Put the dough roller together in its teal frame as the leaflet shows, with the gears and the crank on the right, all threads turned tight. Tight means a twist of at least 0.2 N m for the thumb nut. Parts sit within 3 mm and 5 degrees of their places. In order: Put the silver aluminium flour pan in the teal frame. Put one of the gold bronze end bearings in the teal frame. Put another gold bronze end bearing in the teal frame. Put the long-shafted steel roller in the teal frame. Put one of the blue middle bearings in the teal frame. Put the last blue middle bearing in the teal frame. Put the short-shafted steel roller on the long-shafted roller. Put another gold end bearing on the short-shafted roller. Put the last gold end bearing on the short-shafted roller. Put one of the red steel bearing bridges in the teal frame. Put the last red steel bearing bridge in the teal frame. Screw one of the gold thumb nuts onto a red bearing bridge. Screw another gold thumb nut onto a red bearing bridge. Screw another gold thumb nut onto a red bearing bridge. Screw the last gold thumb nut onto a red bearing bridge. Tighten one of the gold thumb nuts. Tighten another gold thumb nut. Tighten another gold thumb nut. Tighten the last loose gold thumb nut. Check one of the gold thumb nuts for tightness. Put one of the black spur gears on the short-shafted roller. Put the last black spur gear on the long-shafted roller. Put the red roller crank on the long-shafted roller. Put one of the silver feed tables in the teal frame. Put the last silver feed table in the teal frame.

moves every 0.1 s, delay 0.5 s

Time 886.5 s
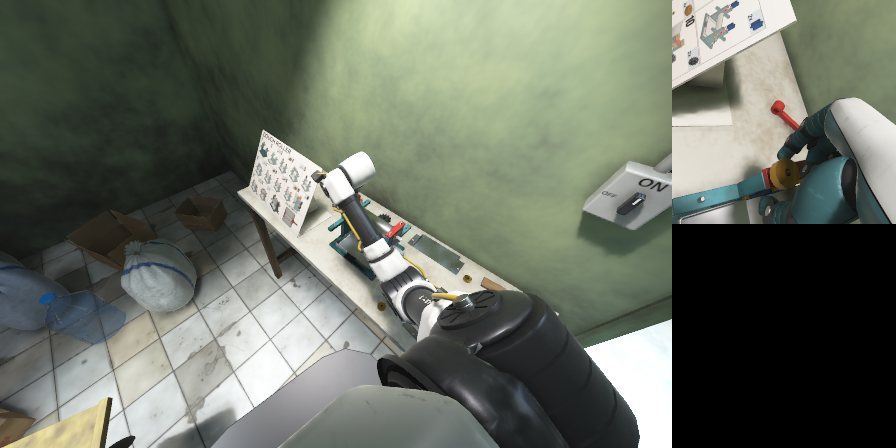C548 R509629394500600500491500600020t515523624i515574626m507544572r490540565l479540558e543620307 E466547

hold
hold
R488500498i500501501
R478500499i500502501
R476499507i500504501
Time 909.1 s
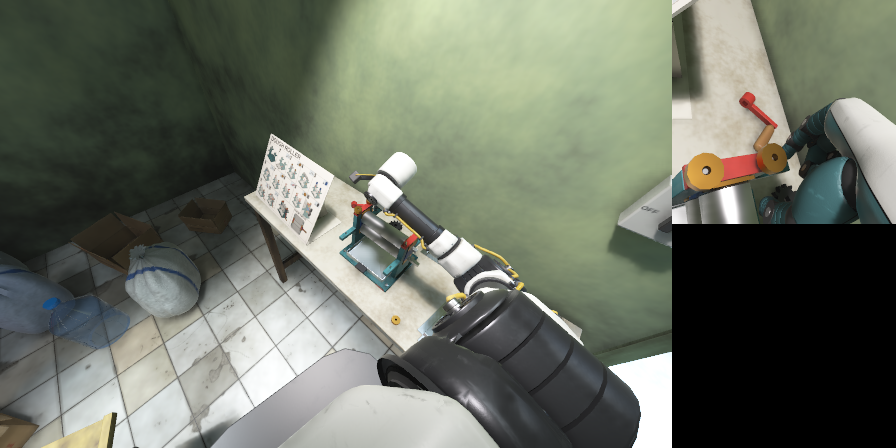C548 R533628392500600500493500600021t515523624i515575626m507544574r490540566l478540559e578606305 E466547

R501500521i500502501
R516500516i500504501
R524499504
R527499491i498503500
R514498479i499497500
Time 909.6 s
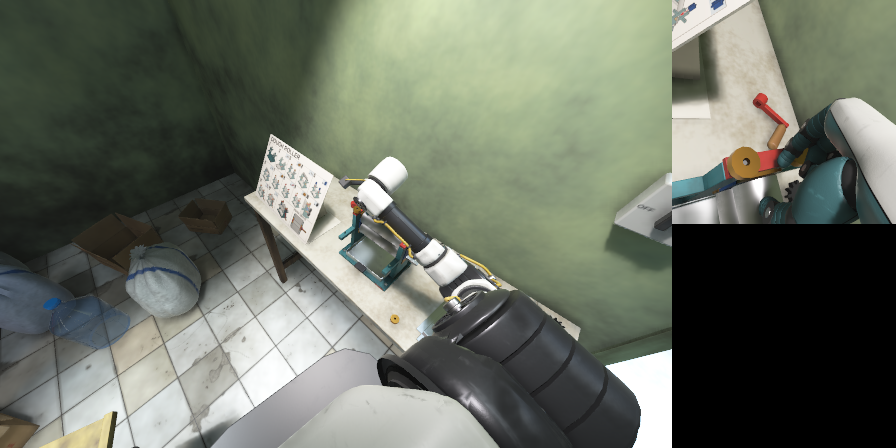C547 R526628389500600501493499600017t515523624i515567624m507543574r490540566l478540559e572612304 E466547

R498498475i500495500
R482498483i500496500
R473498493i501495499
R474498508
R484500518
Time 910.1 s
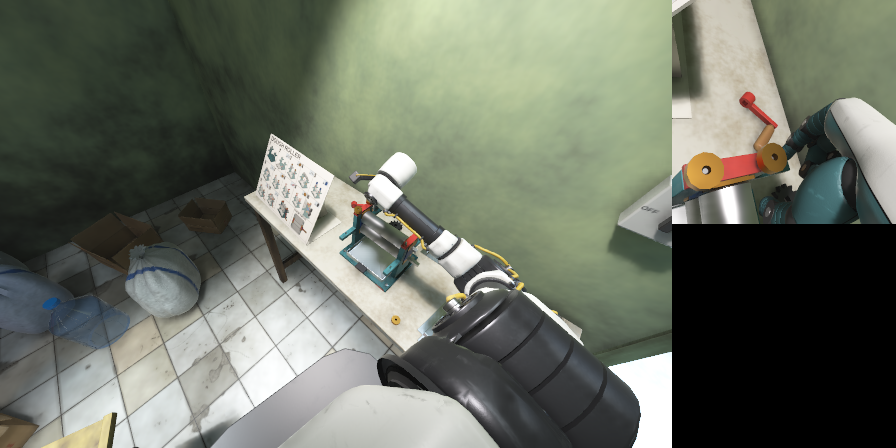C548 R534629392500600500493500600021t515523624i515574626m507544574r490540566l478540559e578606305 E466547

R501500521i500503501
R515500517i499504501
R524499504i499504501
R526499491
R514498479
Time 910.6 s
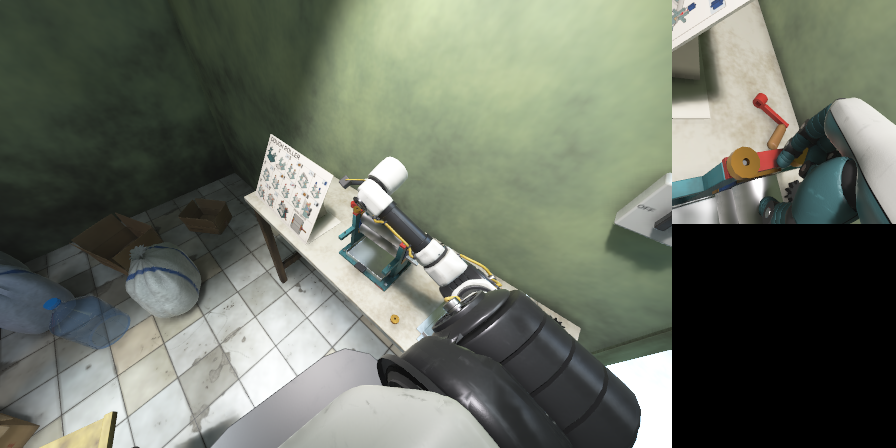C547 R526628389500600501493499600017t515523624i515566625m507544574r490540566l478540559e572612304 E466547

R500497475i500495499
R493498483i500495499
R494498493
Ri500499500
hold
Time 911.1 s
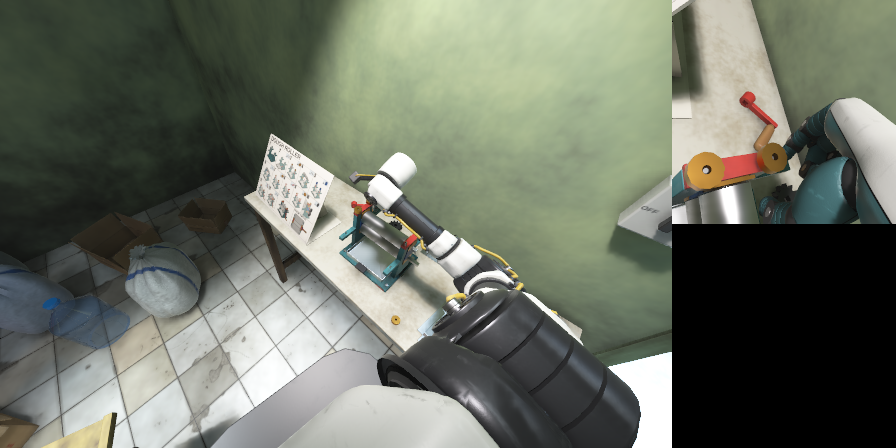C548 R533629392500600500493500600021t515523624i514575626m507544574r490540566l478540559e578606305 E466547

Ri501501500
R493500500
R483500499
R476500504i500504501
R479500514
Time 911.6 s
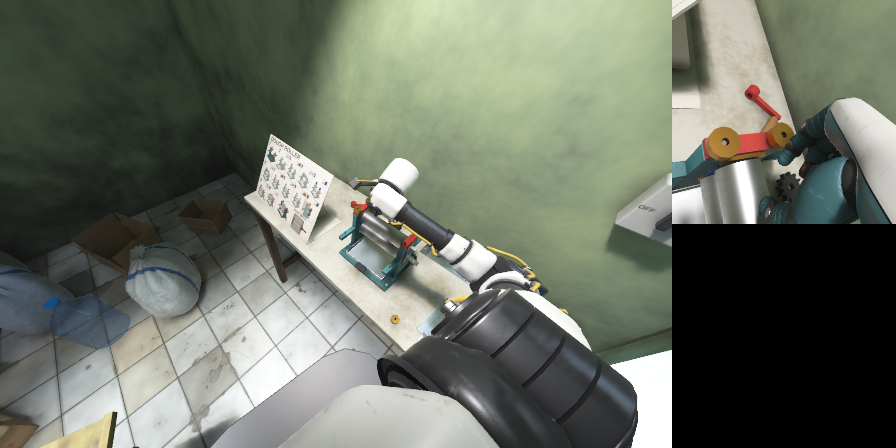C548 R532628387500600501493499600018t515523624i515569625m507544574r490540566l478540559e584603303 E466547

R491500520i500507501
R507500520i499508501
R520499512i499507501
R527498499i498506501
R521499486
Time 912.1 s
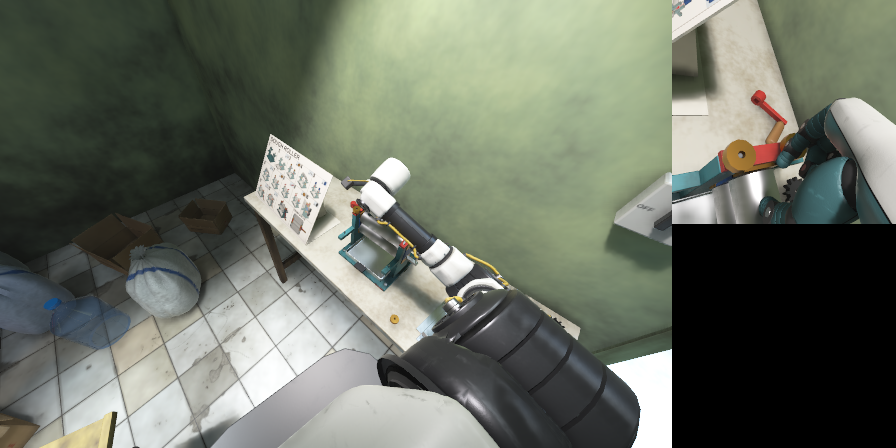C547 R526628388500600501493499600017t515523624i516566625m507544574r490540566l478540559e574611304 E466547

R506498477i499497500
R490497478i500496499
R477498487i500494499
R474498501i501494499
R476498515i501498500
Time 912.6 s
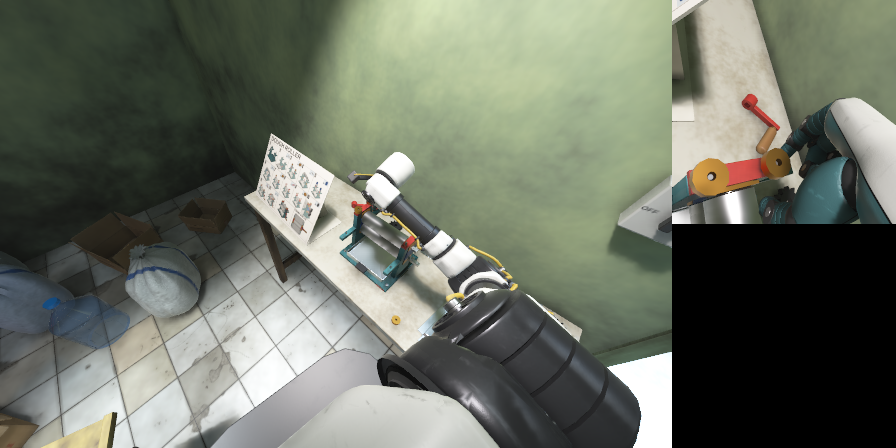C548 R533629393500600500493500600022t515523624i515576626m507544574r490540566l478540559e576608305 E466547

R491500522i500502501
R508501521
R521500512i499504501
R528499499i499505500
R522499485
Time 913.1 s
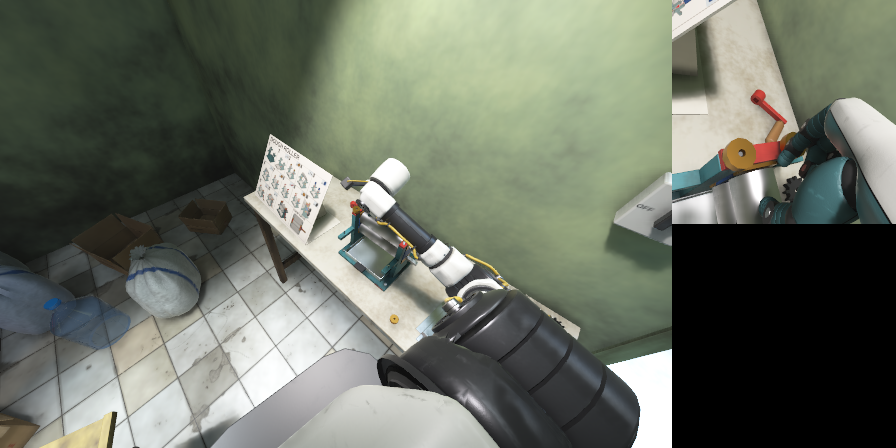C547 R526628388500600501493499600017t515523624i515567625m507543574r490540566l478540559e574611304 E466547

R507498475i500496499
R489497477i500497500
R476498487i500497500
R473499502
R479500519
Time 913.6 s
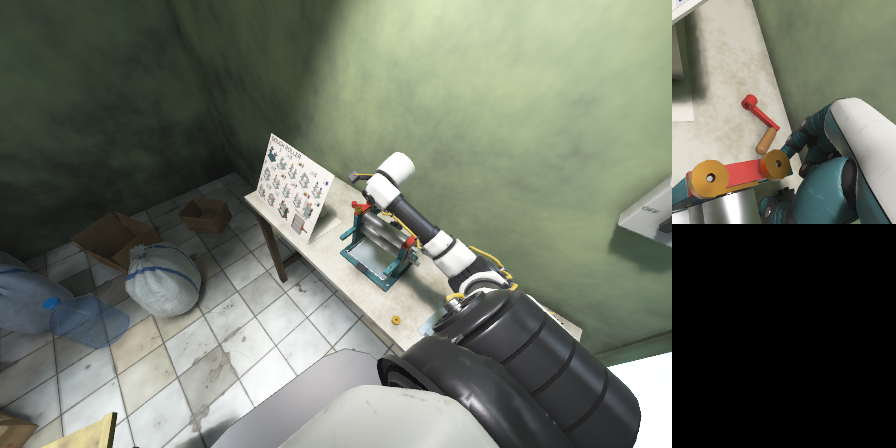C548 R533629393500600500493500600021t515523624i515574626m507544574r490540566l478540559e576608305 E466547

R498500523
R523500516i499506501
R533500515i498508501
R529500525i497510502
R509501525i496501500
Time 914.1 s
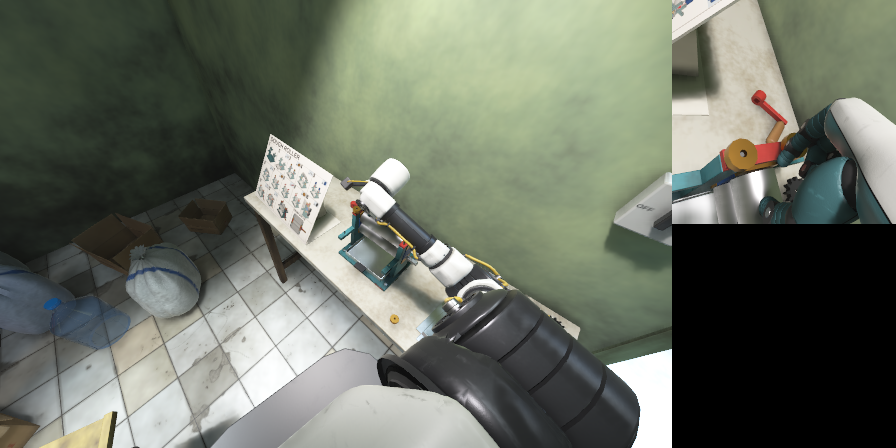C547 R526628388500600501493499600017t515523624i515566625m507544574r490540566l478540559e574611304 E466547

R476498513i499498500
R465497493
R475496474t505502500i500497499
R500497473t509507500
R527499485t502503500
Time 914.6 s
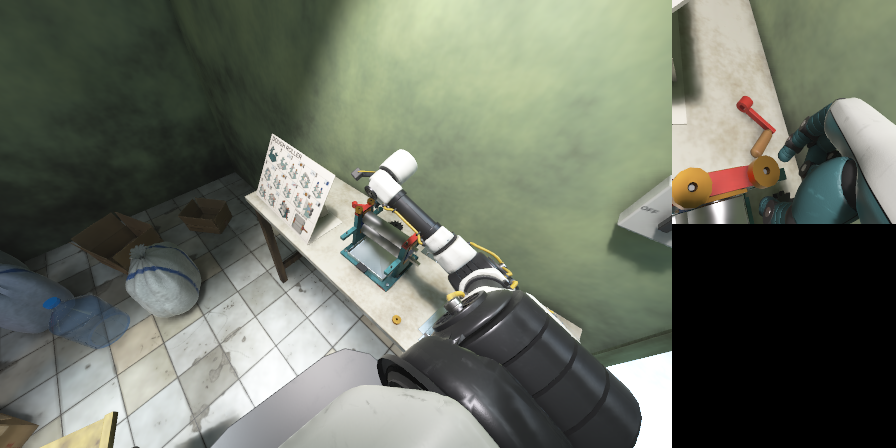C548 R534629399500600500492500600020t515523624i515573626m507544574r490540566l478540559e576607308 E466547

R533499505t500501500
R522500522i499492499
R495498525i500494500
R470498513i500498500
R465498493
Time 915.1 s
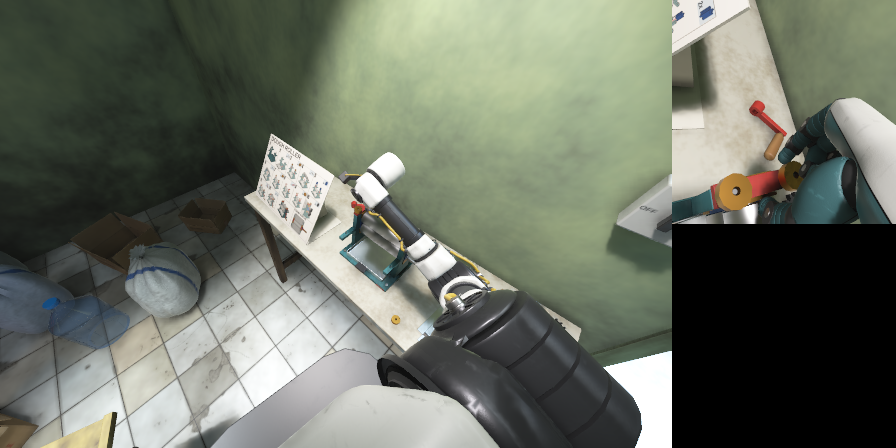C548 R528628393500600501492499600020t516523624i515573625m507544574r490540566l478540559e568613306 E466547

R478498475
R503498474t508508500i500501500
R528499485t502502500
R532498505
R521499522t499499500i499492499
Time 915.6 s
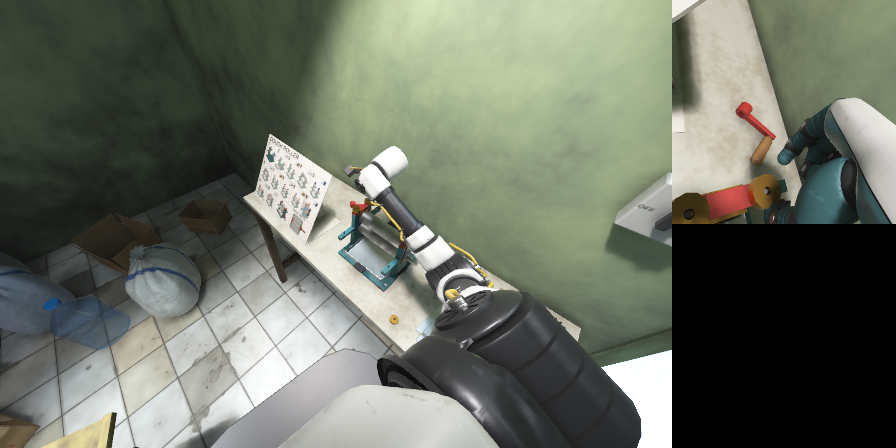C548 R527629400500600500493500600025t507517624i515570625m507544574r490540566l478540559e564611310 E466547

R500498520
R483497501i500498500
R482498489
R490498491i500501500
hold
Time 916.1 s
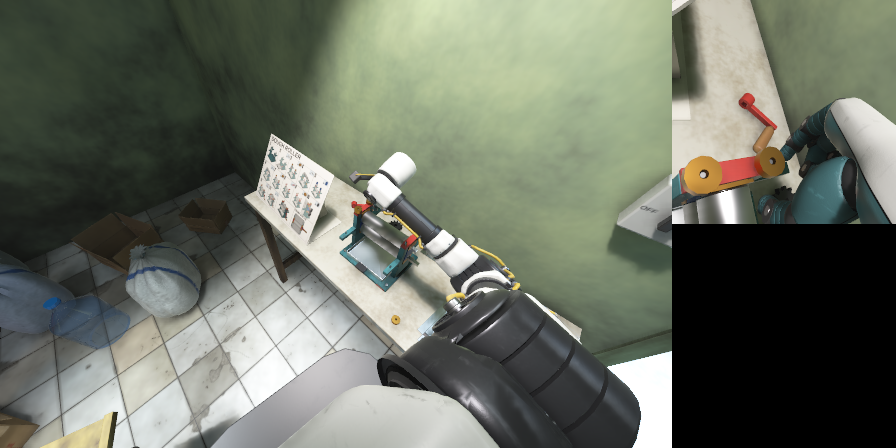C548 R534629396500600500493500600019t516524624i515573625m507544574r490540566l478540559e577607306 E466547

hold
hold
R499483499t500498500i500502500
R498470499
R498474499i500501500
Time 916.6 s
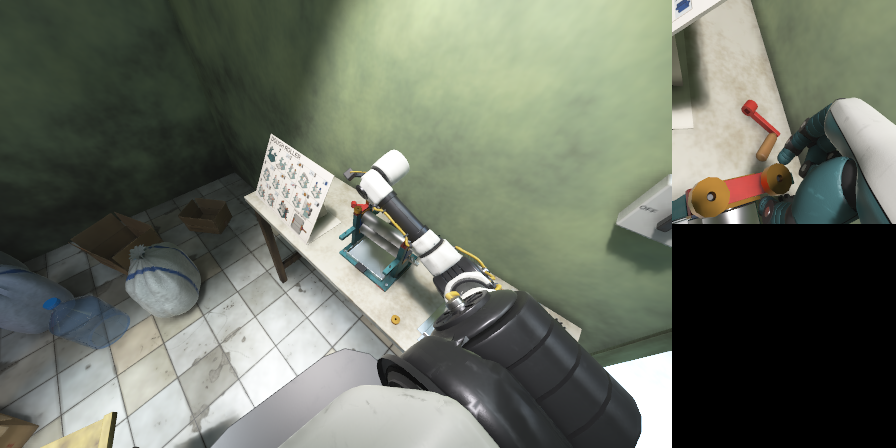C548 R529629397500600500493500600019t515523624i515570625m507544574r490540566l478540559e569611308 E466547

hold
R499497499
hold
hold
B498501496
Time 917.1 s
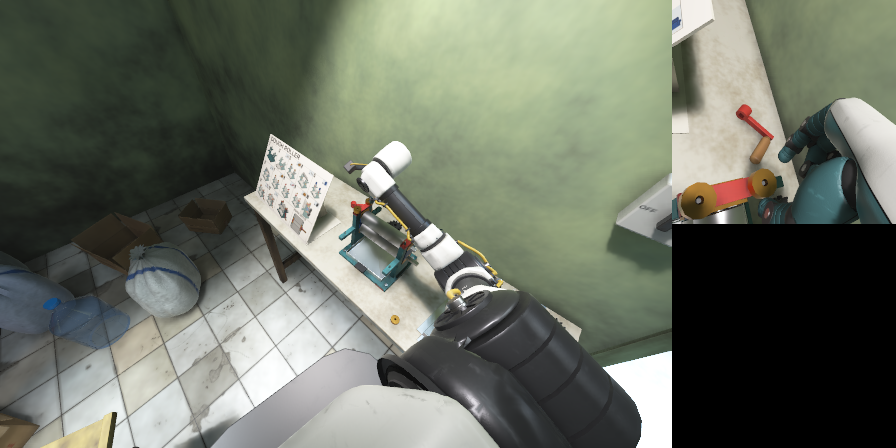C548 R529622397500600501493499600021t515522624i515572625m507544574r490540566l478540559e569609310 E466547

B493502483
B486505465
B479507450
R502496494 B475508441
B474509438
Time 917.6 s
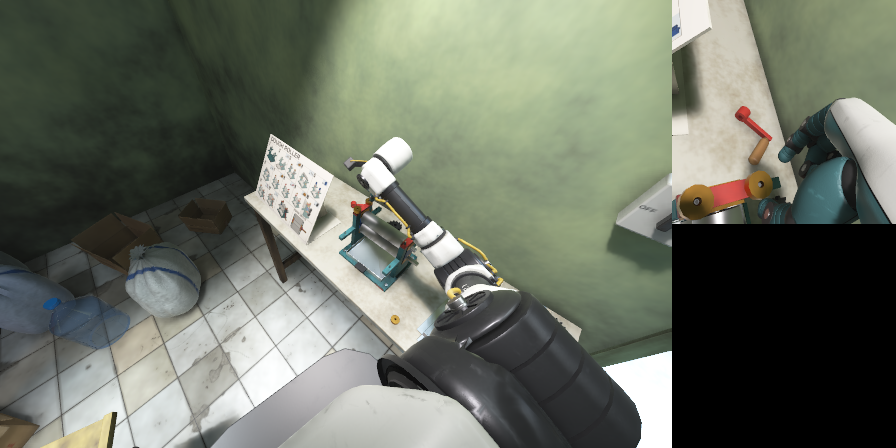C548 R529621397500600500493500600022t515521624i515572625m507544574r490540566l478540559e569608311 E466547

B476509443
B481507453
B487504469
B495502487
hold
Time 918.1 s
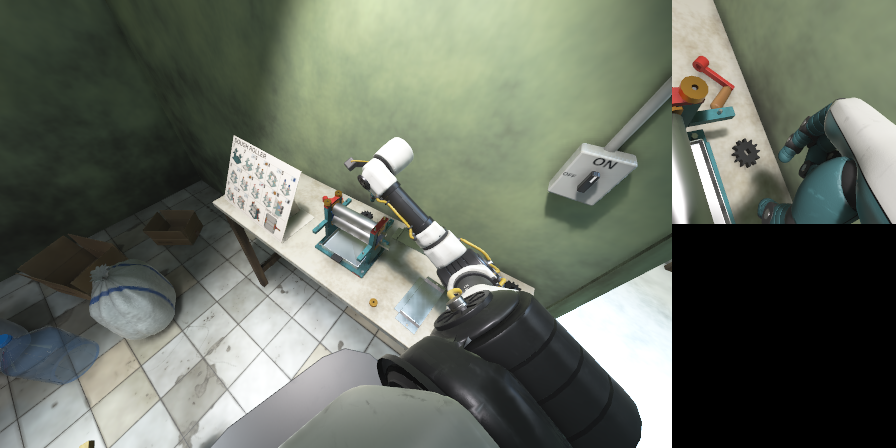C548 R529621396500600500493500600022t515521624i515572625m507544574r490540566l478540559e568607313 E466547

hold
hold
hold
hold
hold
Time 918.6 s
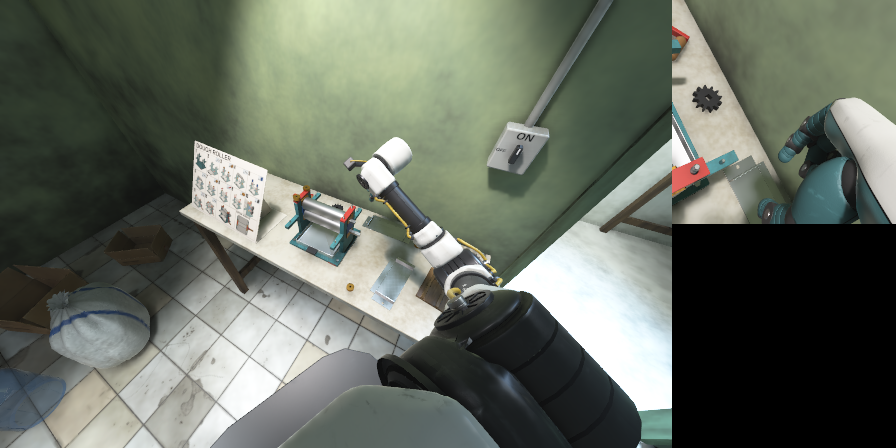C547 R529621398500600501493499600022t515521624i515572625m507544574r490540566l478540559e568608312 E466547

hold
hold
R495507480500495500500
R492515460500491500500
R490523449500487500500
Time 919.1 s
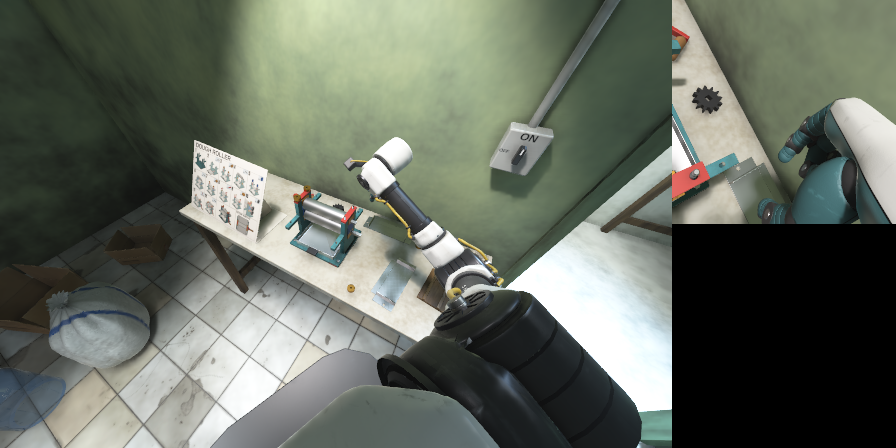C548 R529621397500600500493500600022t515521624i515572625m507544574r490540566l478540559e569608311 E466547

R490526449500486500500
R489531450499485500500
R489532452499484501500
R488533454499484501500
R488533454499484500500
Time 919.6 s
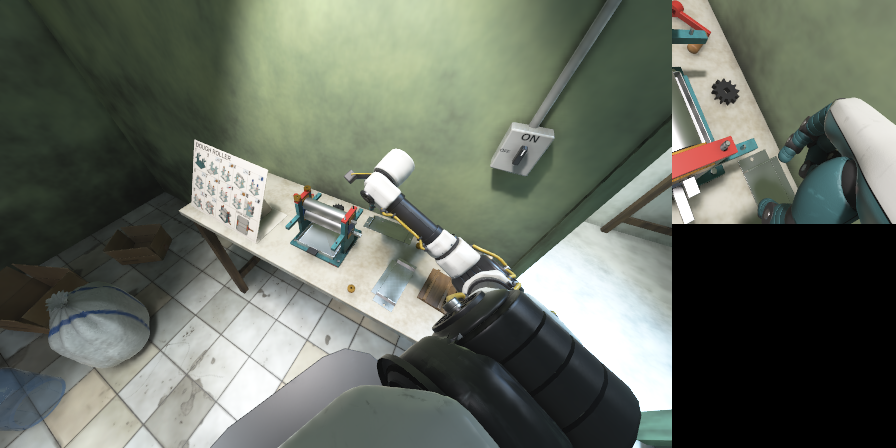C548 R528625387501600501485499599022t515521624i515572625m507544574r490540566l478540559e578607305 E466547

R489534455499485500500
R490535456499485500500
R490538458500486500500
R490537463500488500500
R493524477
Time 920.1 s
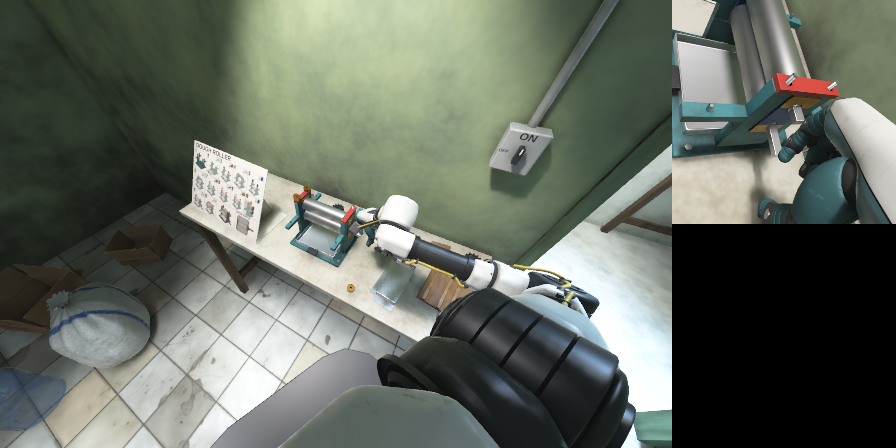C548 R523642363500600501459500591022t515521624i515572625m507544574r490540566l478540559e596599292 E466547

hold
R499501500
hold
R499499500
R495502499500503500500
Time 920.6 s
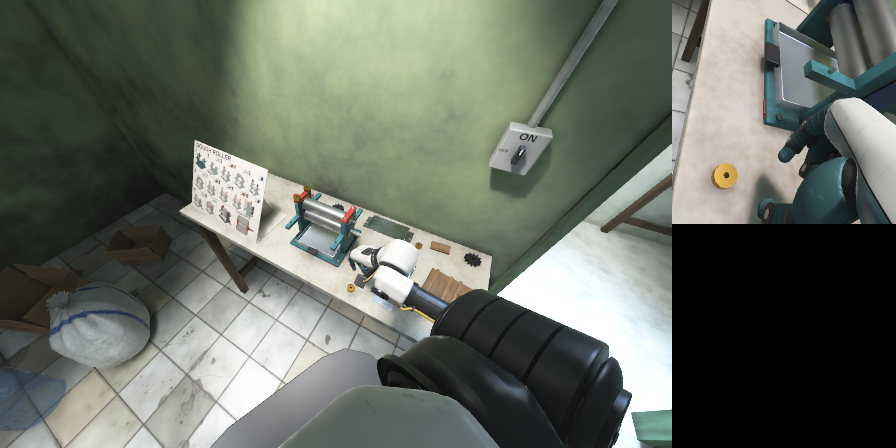C547 R519660342500600500439500579022t515521624i515572625m507544574r490540566l478540559e591614268 E466547

R489510498500510500500
R485517498500516500500
R486521498500517500500
R490524498500514500500
R495526499
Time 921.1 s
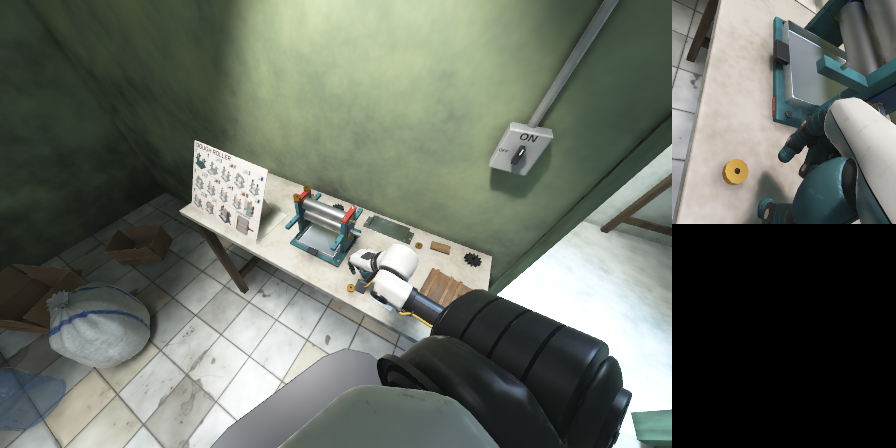C548 R519661341500600500438500579022t515521624i515572625m507544574r490540566l478540559e589615265 E466547

R498522500
R499511500
R499502500
hold
hold
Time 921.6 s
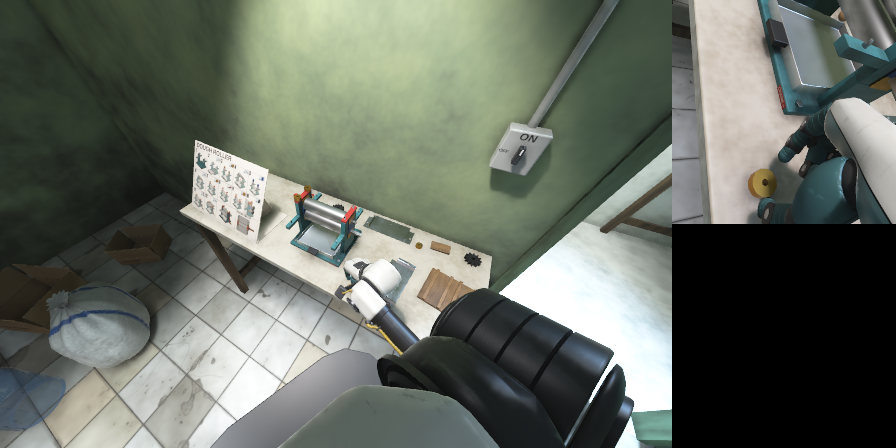C547 R514672341499600500459500591022t515521624i515572625m507544574r490540566l478540559e567629252 E466547

Rt500504500i500497500
Rt500506500i500496500
Ri500496500
Rt500505500i500496500
Rt500504500i500496500
Rt500504500i500496500
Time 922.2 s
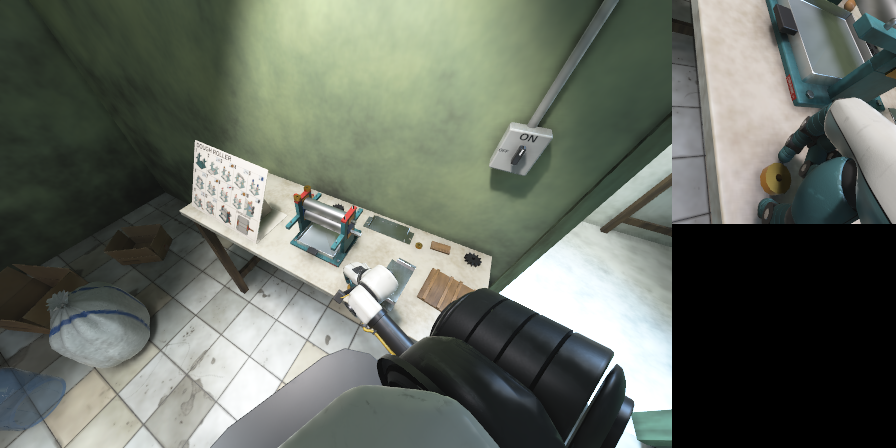C547 R514676341500600500459500591022t515521624i515572625m507544574r490540566l478540559e564630250 E466547

Rt500501500i500499500
Rt500505499i500496499m500500499r500500499
Rt501509497i501491497m500500497r500500497l501500498
Rt501511497i502489497
Rm500500497r500500497l501501497
Rt501511497m500500497r500500497
Ri501489497m500500497r500500497l500500498
Rm500500497r500500497l500500498
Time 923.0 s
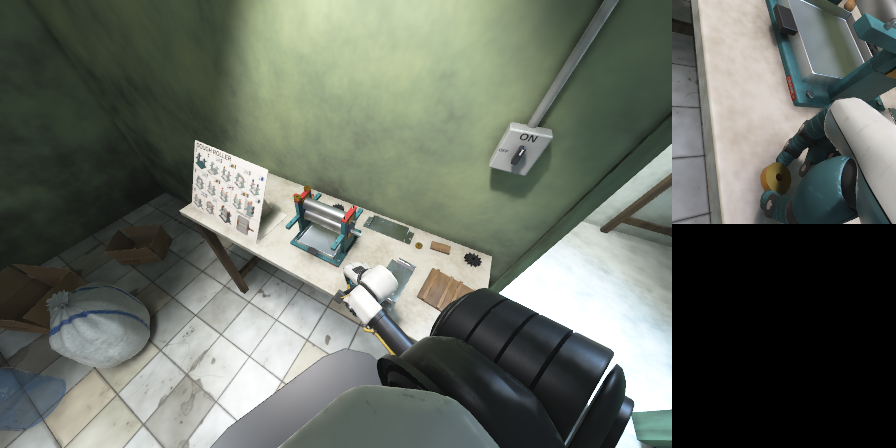C547 R514676341500600500459500591012t515528625i515567626m507544574r490540566l478540559e564630250 E466547

hold
Rm500500497r500501497l500501498
R499495500
R499486500m500500497r500501498l500501498
R499477500
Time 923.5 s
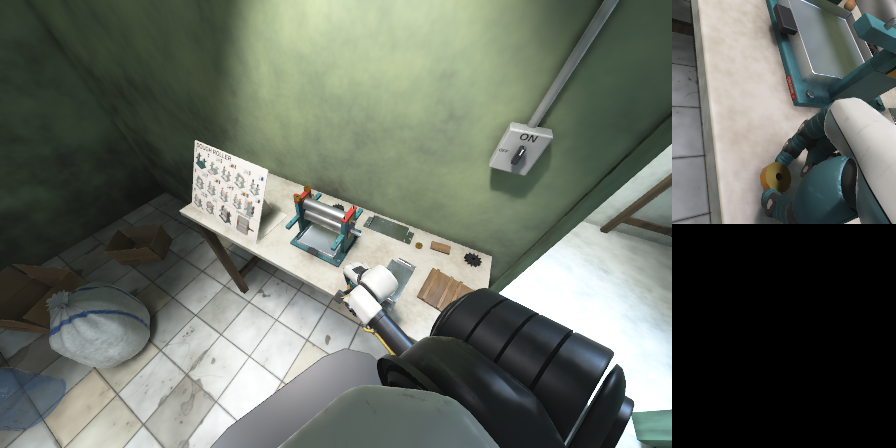C547 R514676341500600500459500591010t515529624i516566625m507544569r490540561l479540556e564630249 E466547

R499472501m500501498r499501498l500501498
R499468503499501500500
R499461507
R499454512500501500500m500501499r500502499
R499450518
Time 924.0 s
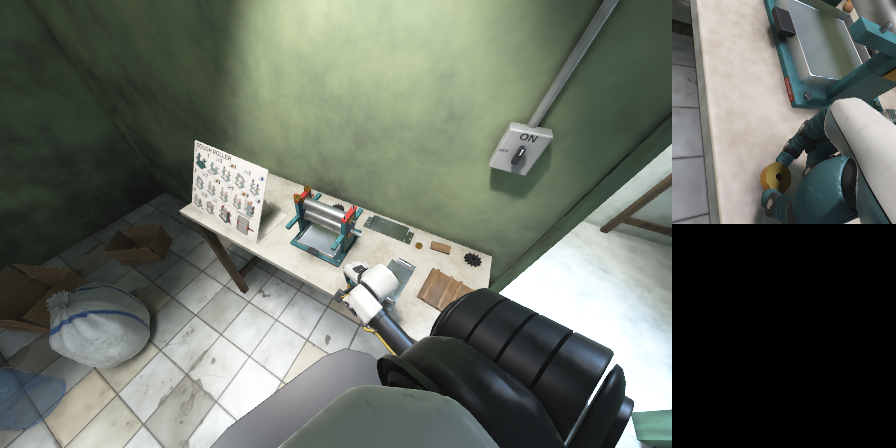C547 R514674341500600500459500591010t515529624i516566625m507544566r490541558l478541553e564630250 E466547

R499450524500501499500
R499452530
R499454534500502500500
R500456538
R500460541
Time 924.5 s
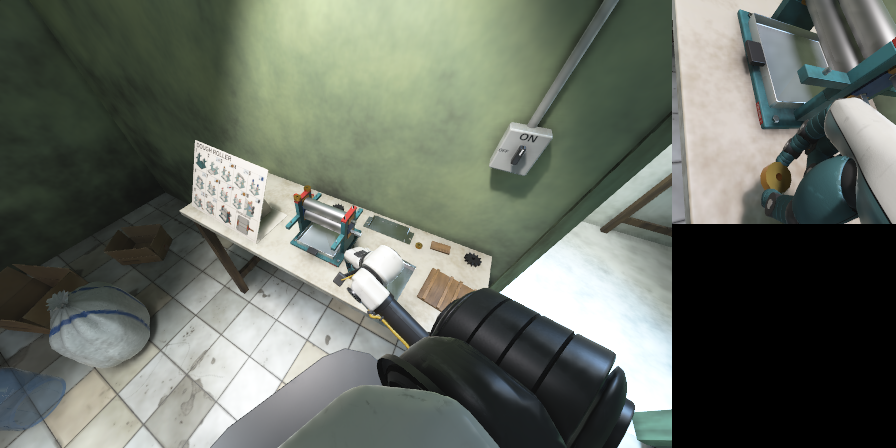C547 R514656343499600500460500592011t515529624i516566625m507545563r490542556l478542551e570628259 E466547

R500463544500501500500
R500467545
R500470547500501500500
R500478547500501500500
R500493543
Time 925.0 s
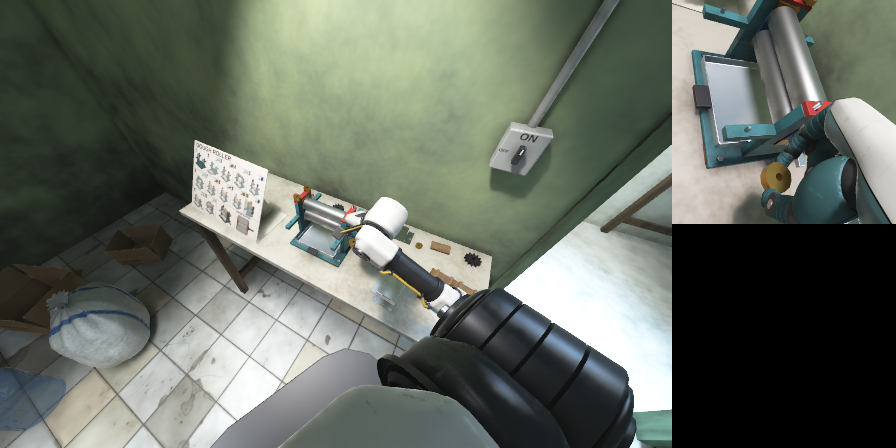C548 R514633358500600500462500593011t515529624i516566625m507546563r490543555l478542551e579618288 E466547

R500508534501501500500
R500519518
R500521505
R500513499
hold
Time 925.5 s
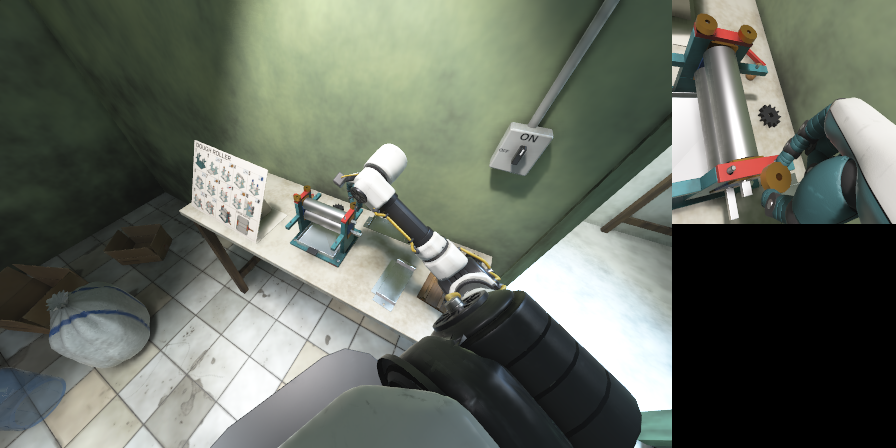C548 R515617382499600499464501593011t515529624i516566625m507546563r490543555l478542551e569610308 E466547

hold
hold
R499499498
R499500497501501501500
R499500496
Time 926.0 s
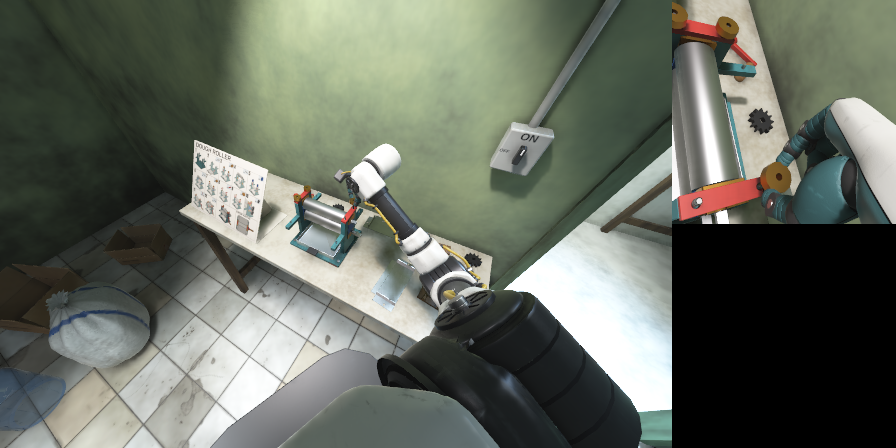C548 R515624392499600499465501594011t515529624i516566625m507546563r490543555l478542551e562613309 E466547

R499501497
R499502498
R499503499
R499502500
R500502499
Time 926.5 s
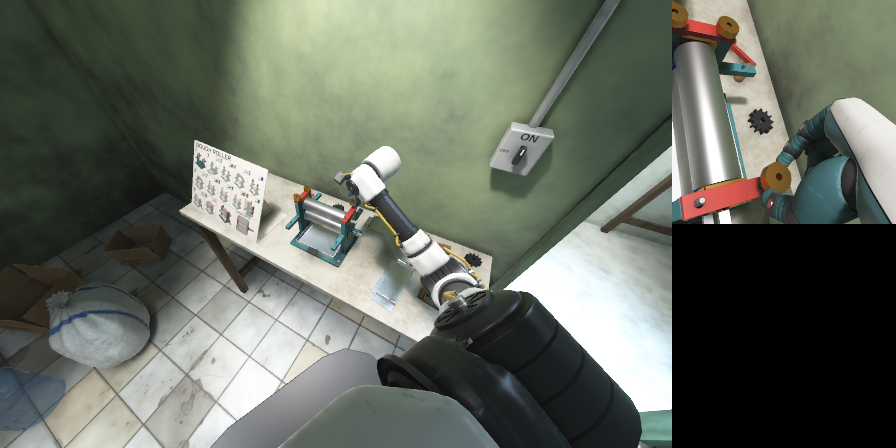C548 R515625391499600500466499594011t515529624i516566625m507546563r490543555l478542551e563613309 E466547

R499502499
R499502499
R499501499
hold
hold
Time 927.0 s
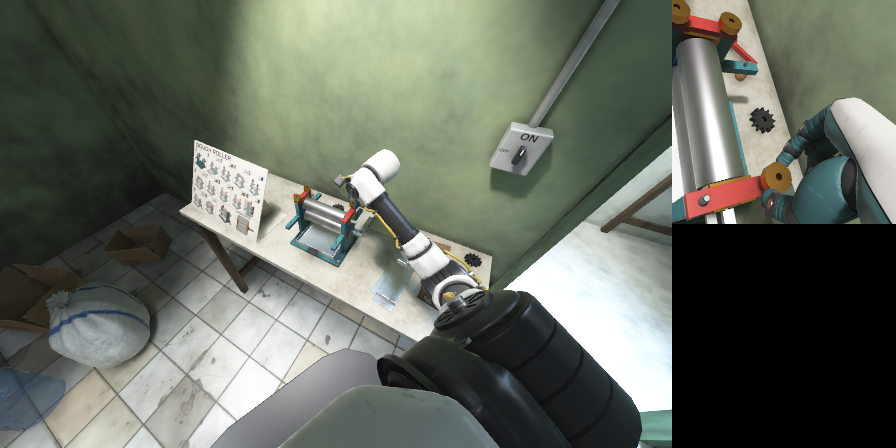C548 R515627391498600500466499594011t515529624i516566625m507546563r490543555l478542551e563614308 E466547

R498499499500500499500t501507499i501493499
Rt500501500i500499500
R498499495500500499500t500498500i500502500
R501499491t500497500i500504500
R511499490
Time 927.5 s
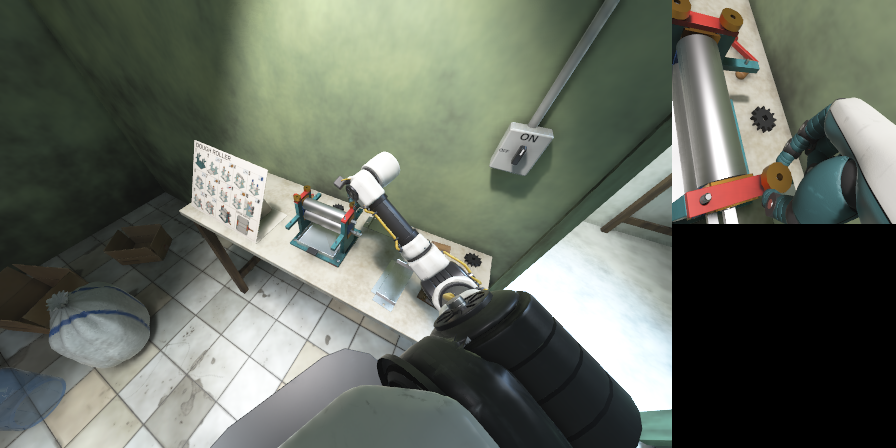C548 R515628391498600500466499594011t515530624i515566625m507546563r490543555l478542551e563615307 E466547

R519499490
R516499484i500494499
R505499477i501490499
R490499478i502488499
R476498484i503487498
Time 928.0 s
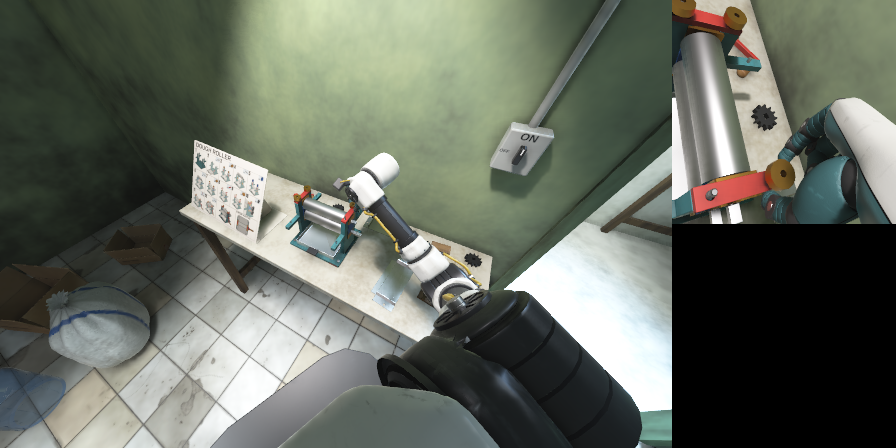C548 R515628389500600501466499594017t515527624i515573626m507546563r490543555l478542551e563615306 E466547

R471498498t500498500m500500501
R478499513r500499501l500500501
R495500521i499503501m500499505r500498504l501498503
R510500520i499505501m500498507l501497504
R522499510t501499500i499505501m500498508r500498506l500499503
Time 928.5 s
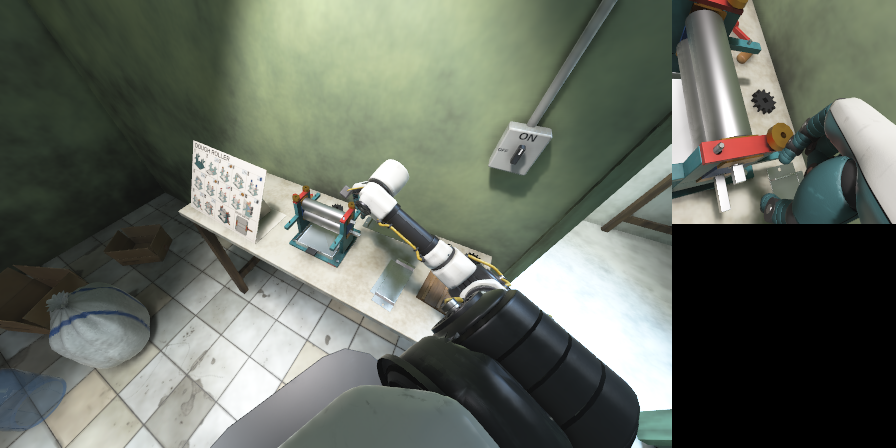C548 R518628382500600501466499594016t514526624i515568625m507546563r490543555l478542551e574611302 E466547

R528498499i498505501l500499502
R520499484r500500504l500500502
R505498476i500493500r500500502
R487498478i501493499l500500502
R476498486i501493499r500500501
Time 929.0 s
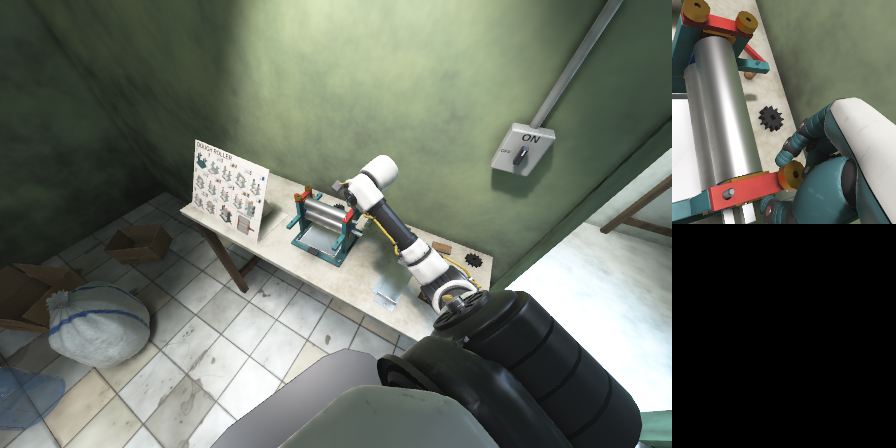C548 R515628389499600500465500594018t514524624i516570625m507544569r490541559l479540554e564616305 E466547

R472498499i501496499
R478499513i500500501l501500501
R494500521i500502501
R510500520m499500501r500500501l501500501
R522499510i500502500l500500501
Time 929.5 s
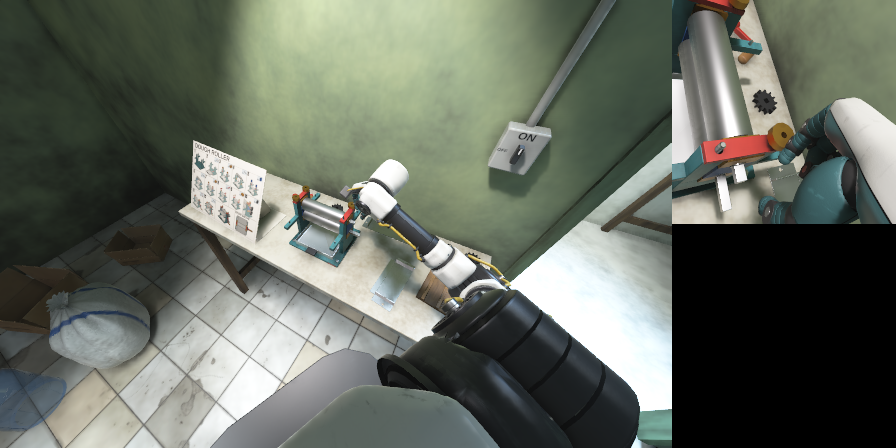C548 R518628382500600501466499594017t515523624i515568625m507543572r490540564l478540557e574611303 E466547

R527498498i499502500
R518498484i499496499
R505498475
R488498477i501493499
R477498486i501495499
